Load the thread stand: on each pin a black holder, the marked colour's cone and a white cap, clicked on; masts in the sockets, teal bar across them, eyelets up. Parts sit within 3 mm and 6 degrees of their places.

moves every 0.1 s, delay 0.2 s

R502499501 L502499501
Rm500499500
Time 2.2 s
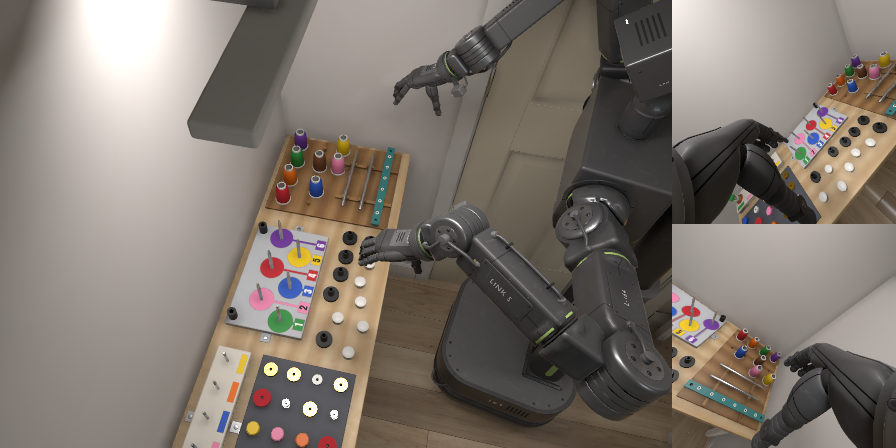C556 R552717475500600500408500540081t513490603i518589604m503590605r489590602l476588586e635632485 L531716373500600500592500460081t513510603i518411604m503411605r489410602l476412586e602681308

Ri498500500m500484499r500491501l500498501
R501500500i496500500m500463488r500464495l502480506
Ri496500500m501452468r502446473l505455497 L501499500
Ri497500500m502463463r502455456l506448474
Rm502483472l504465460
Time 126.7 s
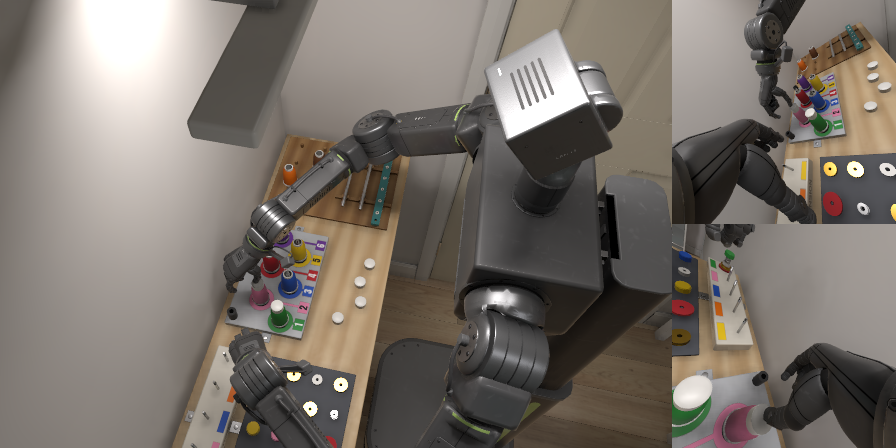C556 R453773390501600500411501455025t513513604i512565606m505537562r492534555l482533550e530716449 L468753339500600500538500407081t513510603i518411604m503411605r489410602l476412586e526722265

hold
Rt502501501
hold
Rt502502501
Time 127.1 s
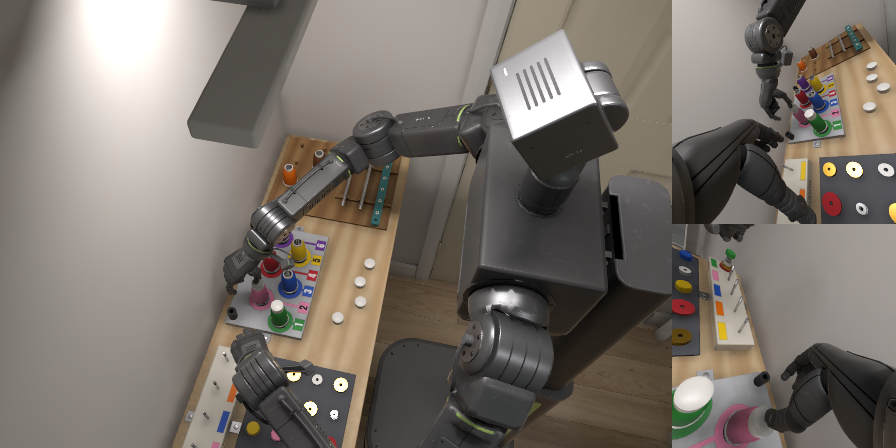C556 R453773390501600501411501454026t511513604i512565606m505537562r492534555l482533550e529715448 L469753339500600500538500407081t513510603i518411604m503411605r489410602l476412586e526722265

Rt503503501
R502509503
R502503503499500502500
R504495502
R507487501t503503501
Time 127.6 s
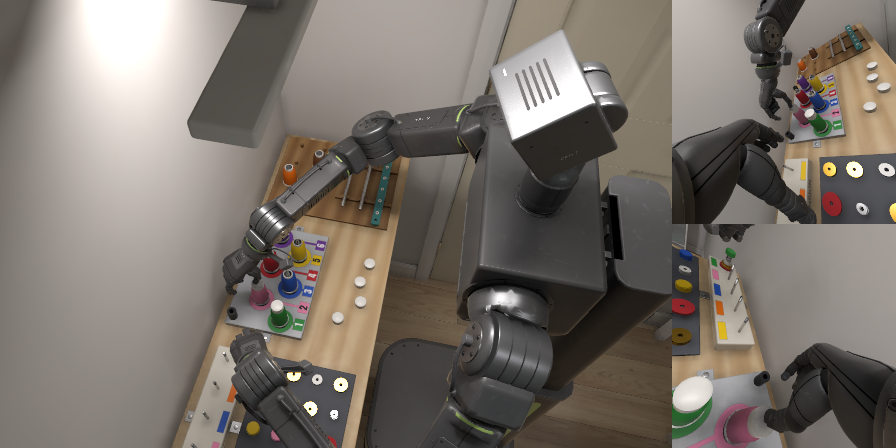C556 R453773390502600501411502454026t511512604i512565606m505537562r492534555l482533550e528715448 L469753339500600500538500407081t513510603i518411604m503411605r489410602l476412586e526722265

R520482497
R539482494t499500500
R555490492t498498500
R564501491
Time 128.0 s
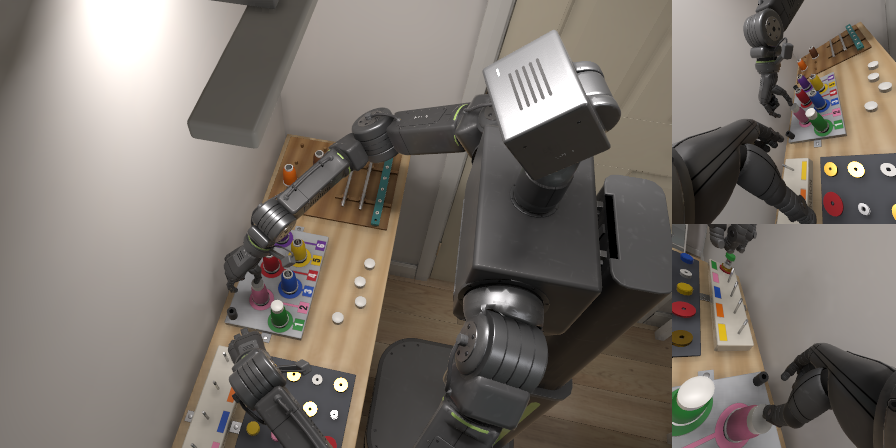C556 R455770390501600500411501454023t514515605i512565606m505537562r492534555l482533550e530715451 L468753339500600500538500407081t513510603i518411604m503411605r489410602l476412586e526722265

R567509491e530514517
R567514490e531515514
R567517490e532516511
R566520490
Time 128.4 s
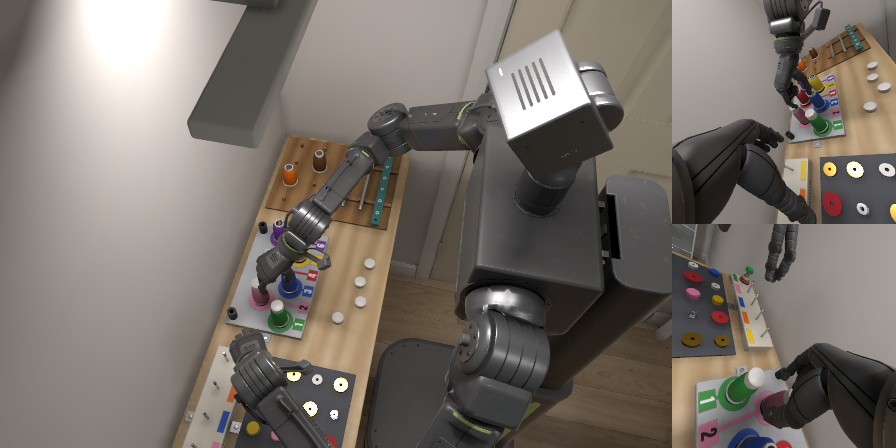C556 R475769387500600500411500455025t513514605i512565606m505537562r492534555l482533550e540719458 L469753339500600500538500407081t513510603i518411604m503411605r489410602l476412586e526722265

R561527490
R553537492
R539542494500499499500
R523539497
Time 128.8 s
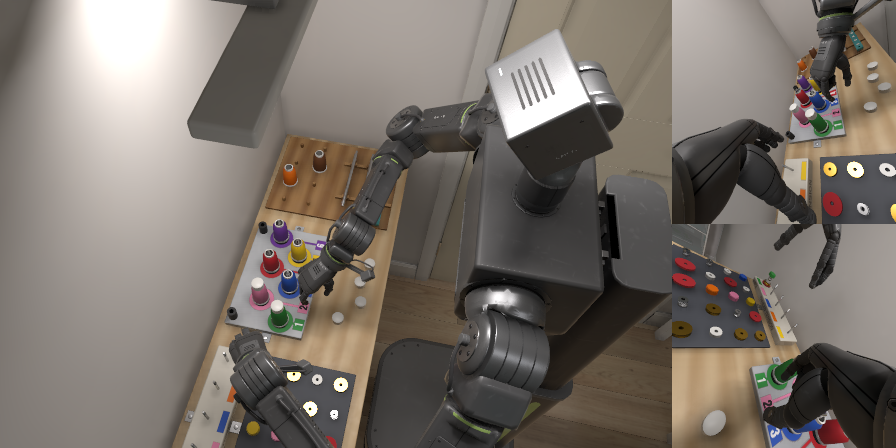C556 R497776383500600500411500455025t513514605i512565606m505537562r492534555l482533550e551725461 L468753339500600500538500407081t513510603i518411604m503411605r489410602l476412586e526722265

R510529499
R504516500
hold
hold
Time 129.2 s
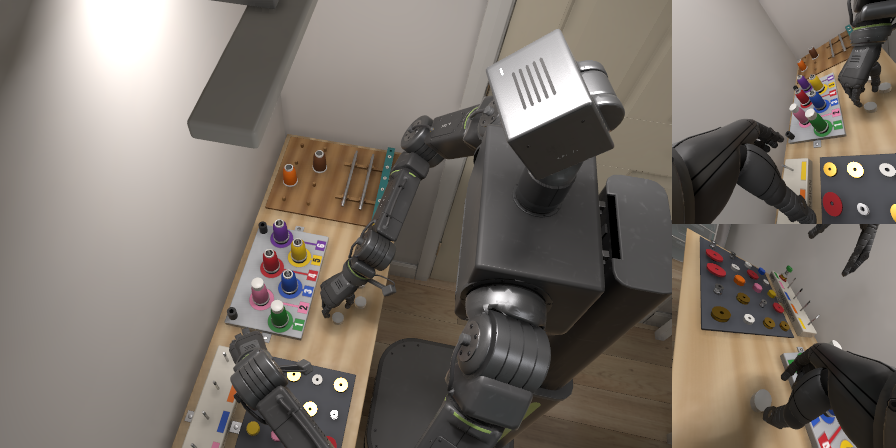C556 R506789381501600500411501454025t513514605i512565606m505537562r492534555l482533550e559730459 L468753339500600500538500407081t513510603i518411604m503411605r489410602l476412586e526722265

R501500500
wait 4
R500500500
hold
hold
R501499500
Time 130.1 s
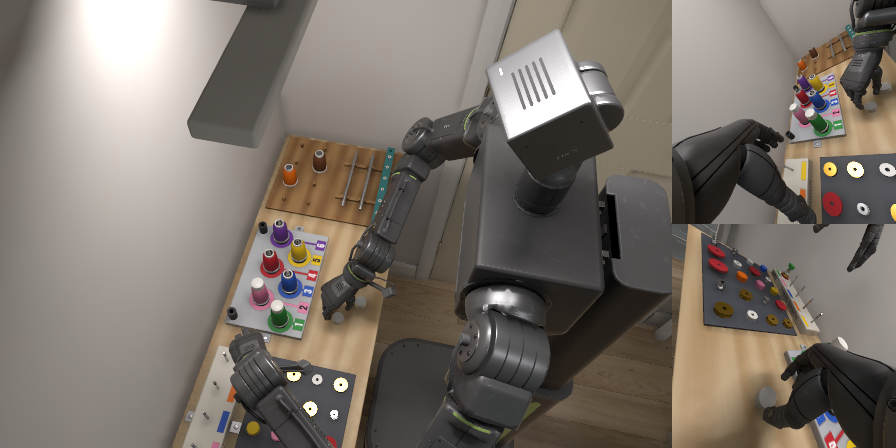C556 R506791381501600500411501454025t513514605i512565606m505537562r492534555l482533550e559731459 L468753339500600500538500407081t513510603i518411604m503411605r489410602l476412586e526722265

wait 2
R500509500
R500518500t500504500i500496500
R500521500t500506500i500494500e500504494
R500518500t500506500i500494500e500503496
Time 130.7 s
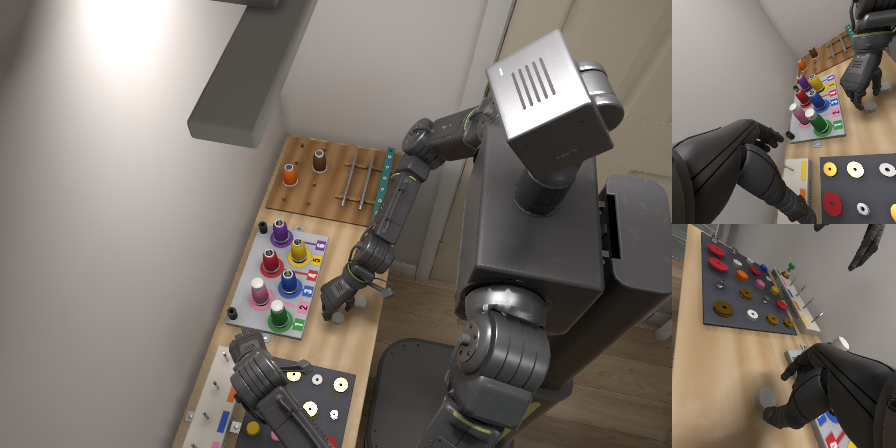C556 R506792381501600500411501454025t513514605i512565606m505537562r492534555l482533550e559731459 L468753339500600500538500407081t513510603i518411604m503411605r489410602l476412586e526722265

R500511501t500506500i500493500e499501497
Rt500506500i500493500
Rt500506500i501493500
Rt500503499i501496499
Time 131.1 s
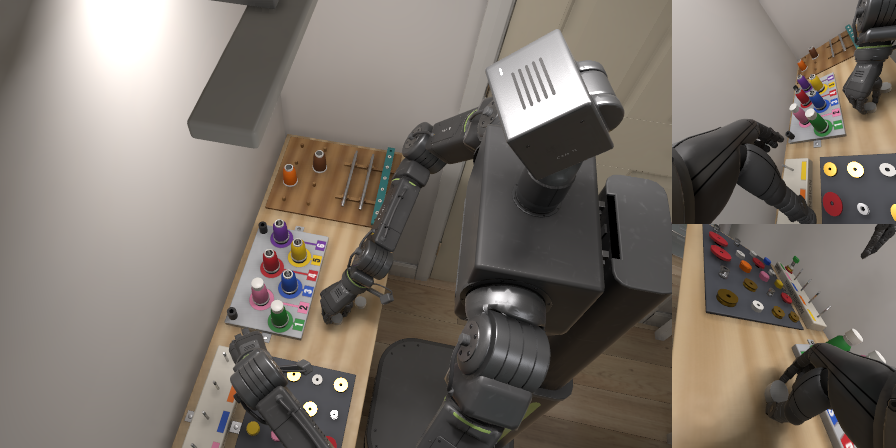C556 R506798381501600500411501454015t513520605i512558606m505537562r492534555l482533550e559732457 L468753339500600500538500407081t513510603i518411604m503411605r489410602l476412586e526722265

Rt500507498i501492498m500500499r500500499l500500499
Rt501512496i502488496m500500497r500500497l500500498
R500494501t501514496i501488496l501500498
R499484502i502487496m500500497l501500498
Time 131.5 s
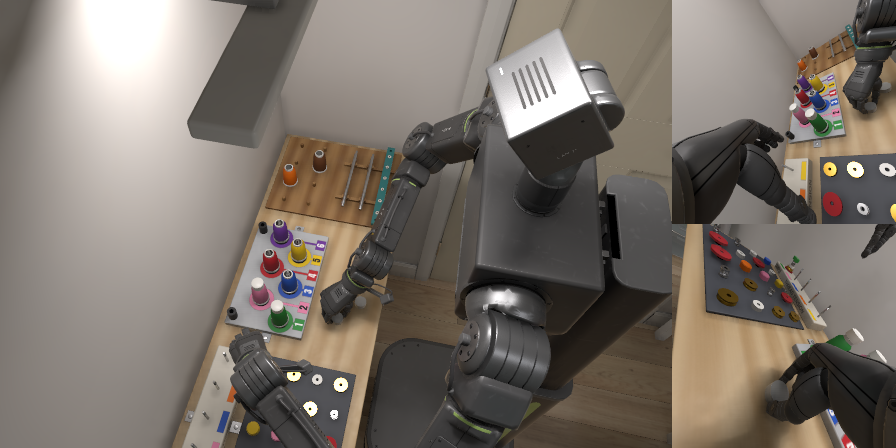C556 R506798381501600500411501454013t513521605i513556606m505537562r492534555l482533549e559732457 L468753339500600500538500407081t513510603i518411604m503411605r489410602l476412586e526722265

R491470506m500500497r500500498l501501498
R480458514500502500500r500500498l500500498
R468453522m500500497r500500498l500500498
R459455528500503500500e477472519
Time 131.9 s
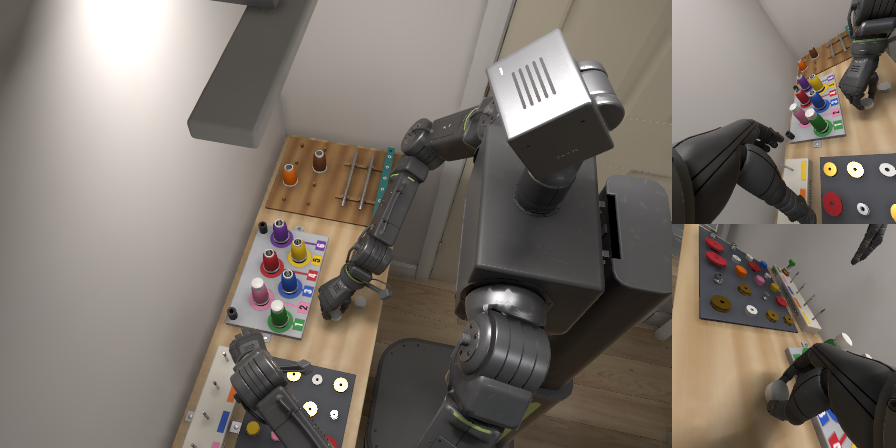C556 R504792382501600500411501454012t513522604i513556605m506537558r492534552l483533547e559731458 L468753339500600500538500407081t513510603i518411604m503411605r489410602l476412586e526722265

R453460532500503500500t502513497m500500497r500500498l500500498e476470517
R449464534500503500500e477470515
R453471532500503501500e481474511
R462480526500503501500m500501498r500501498l500501499
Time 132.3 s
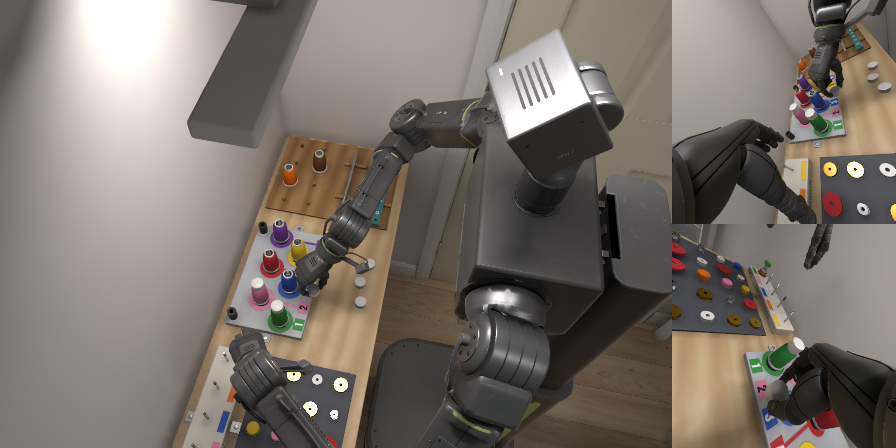C556 R490777392501600500410501457012t513522604i513556605m506537555r492534550l482533545e552722465 L468753339500600500538500407081t513510603i518411604m503411605r489410602l476412586e526722265

R475489518
R487494510
hold
hold
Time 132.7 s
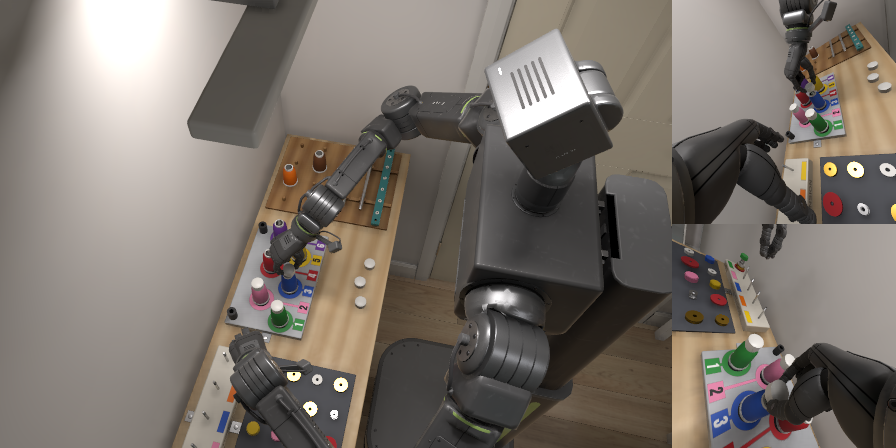C556 R477771400500600500409500460012t513522605i513556605m506538553r492535548l482534544e546715468 L468753339500600500538500407081t513510603i518411604m503411605r489410602l476412586e526722265

Rr499501499l500501499
R501500500
hold
R501504500
R502507500
R502510500
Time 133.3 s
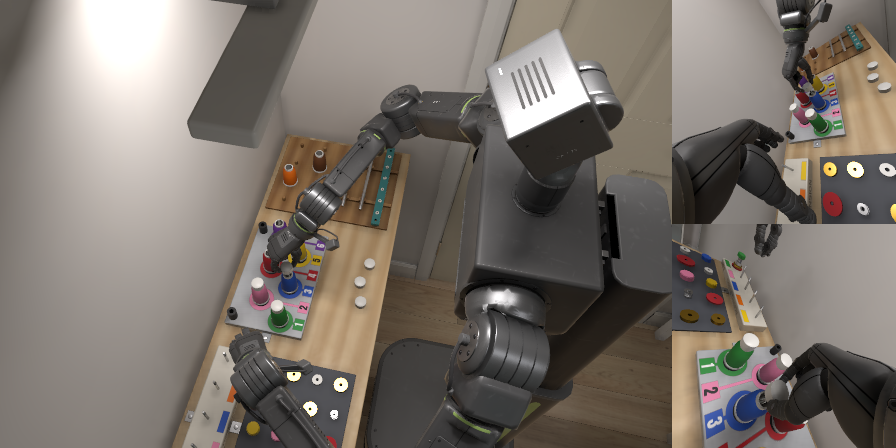C556 R477771401500600500408500460012t513522605i513556605m506538552r491535547l482535543e546715468 L468753339500600500538500407081t513510603i518411604m503411605r489410602l476412586e526722265

R502511501t502510498i501490498
R501511501t500503499i500497499
R501509500t500499500i500501500
R501506500i500501500
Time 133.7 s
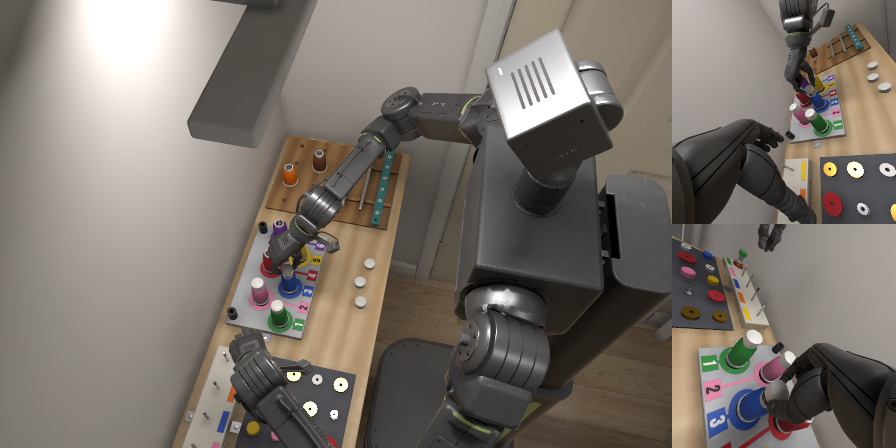C556 R477774401500600500408500460012t513522605i513556605m506538552r491535547l482535543e546716467 L468753339500600500538500407081t513510603i518411604m503411605r489410602l476412586e526722265

Rt500498500i501502500
Rt500498500i500502500
Rt500494500i500506500m500500502r500500501l500500501
Rt500493500i500507500m500499505r500498503
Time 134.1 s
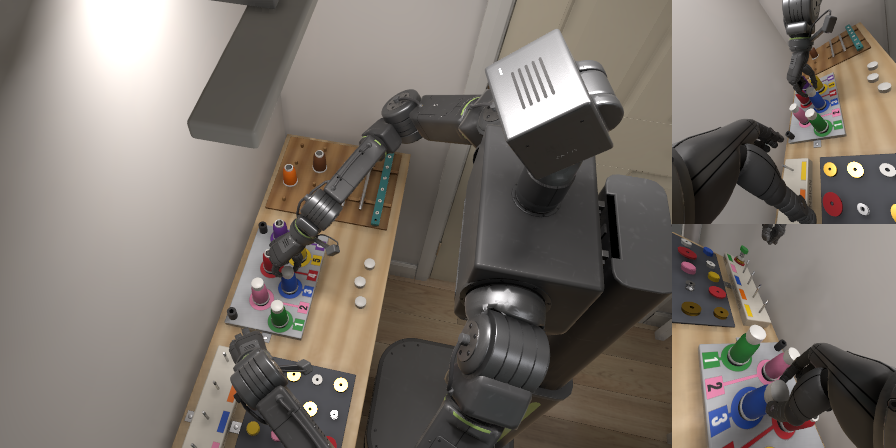C556 R477776401500600500408500460015t513520605i513558606m506538552r491535547l482535543e547717466 L468753339500600500538500407081t513510603i518411604m503411605r489410602l476412586e526722265

Rt500495500i500505500m500498506r500499505l500499503
Rm500499506r500499503l501498505
R501496500m500500505r500500502
R501487500r500500502l500500502
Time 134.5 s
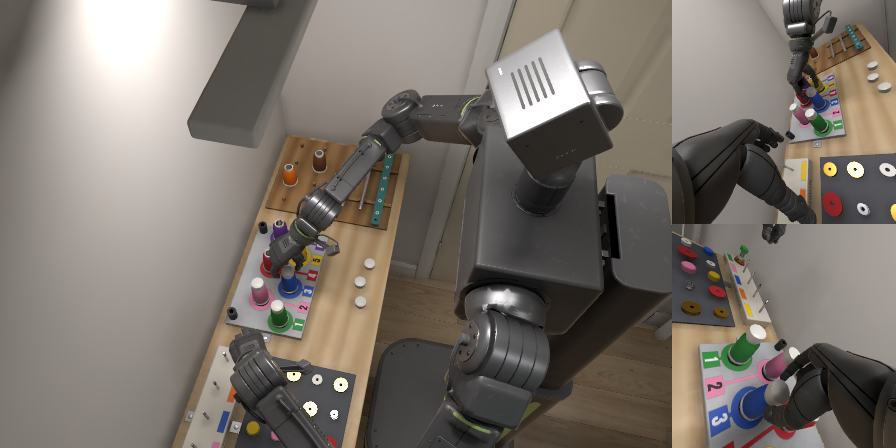C556 R477777401500600500408500460024t513514605i513564606m506537557r491534550l481535544e547717466 L468753339500600500538500407081t513510603i518411604m503411605r489410602l476412586e526722265

R499480499m500500502l500500501
R492482496r500500502l500500501
R486489494r500500502
R483497492l500500501
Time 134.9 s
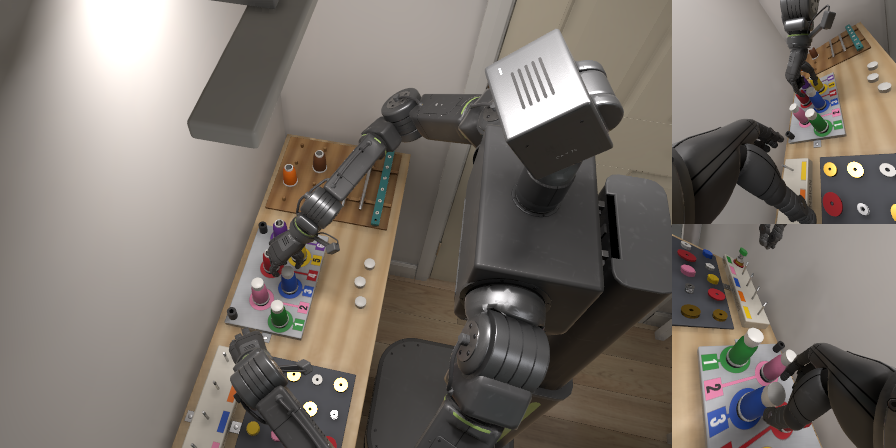C556 R477773401500600500408500460025t513513605i513565606m506537561r491534552l482533548e546716467 L468753339500600500538500407081t513510603i518411604m503411605r489410602l476412586e526722265

R485502492r500500502l500500501
R490507495
R496511498l501500501
R500514500
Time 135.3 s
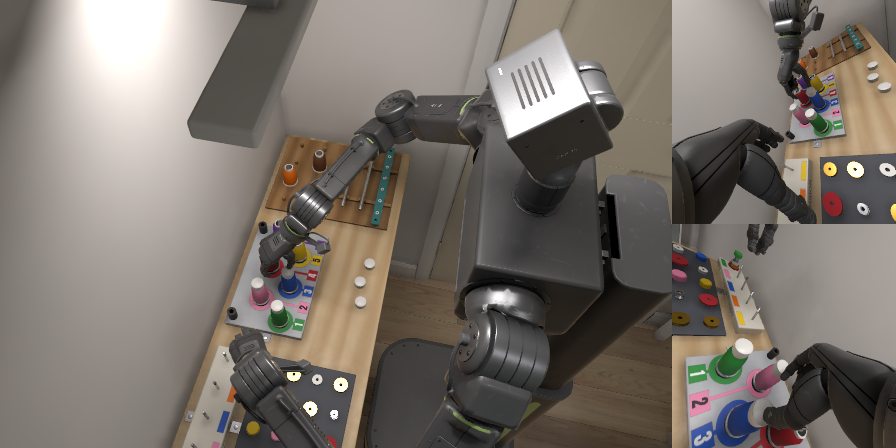C556 R471771399500600500408500460025t513513605i513565606m506536562r491534554l482533549e542715464 L468753339500600500538500407081t513510603i518411604m503411605r489410602l476412586e526722265

R502515501
R502515501i499500500
Rt500502500
hold
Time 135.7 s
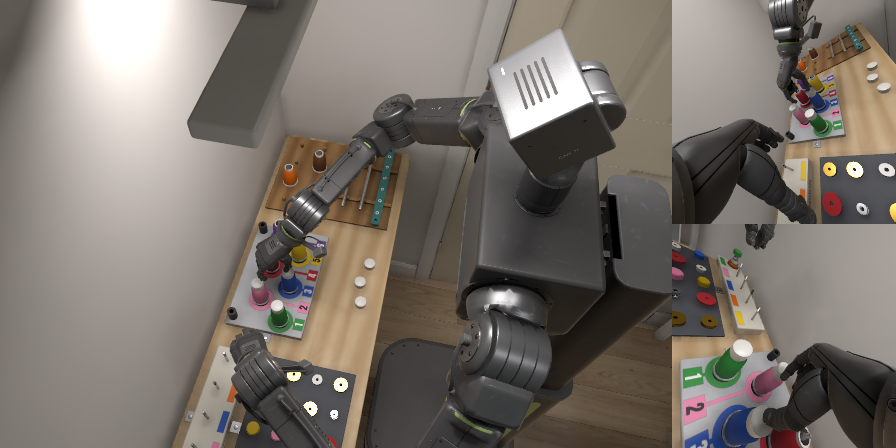C556 R470773398500600500409500460026t512512604i513565606m506536562r491534555l482533550e541716462 L469753339500600500538500407081t513510603i518411604m503411605r489410602l476412586e526722265

hold
Rt501503501
Rt501504501
R502508502t502504502
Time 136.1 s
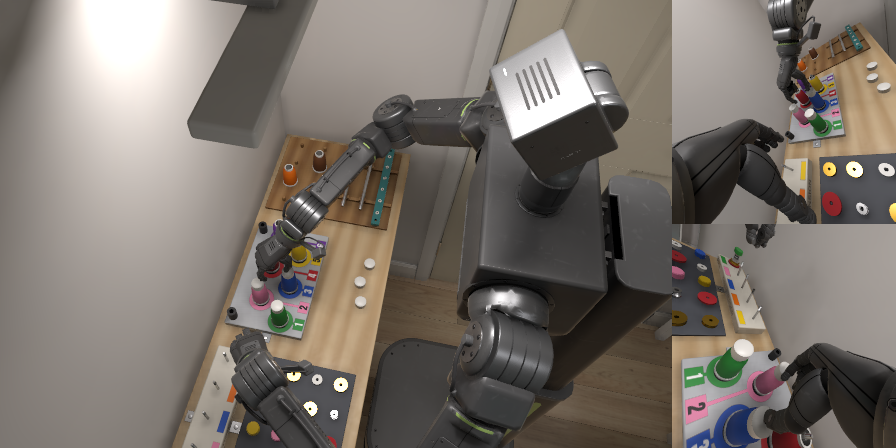C556 R470773398502600501409502460026t512512604i512565606m506536562r491534555l482533550e541716462 L469753339500600500538500407081t513510603i518411604m503411605r489410602l476412586e526722265

R502502502
R505494502t502504502
R509487501t502504501e505495509
R526487498t502503500e512497513
R546495495t500499499
